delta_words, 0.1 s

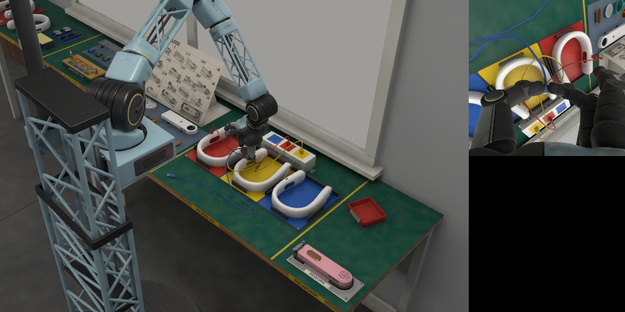R 35 1331 1729, -22 90 38, -30 -43 85, 4, tips 0 -17 158, 30 95 176, 0 11 160, -30 101 174. Base. Camera 1489, 0 62 78, 100 0 0

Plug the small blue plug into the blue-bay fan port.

R right 26 down 2 near 5 tipnear 2 cw 11 tipleft 5 close 4t500509495i500500500m500488494r500506496 B500500500
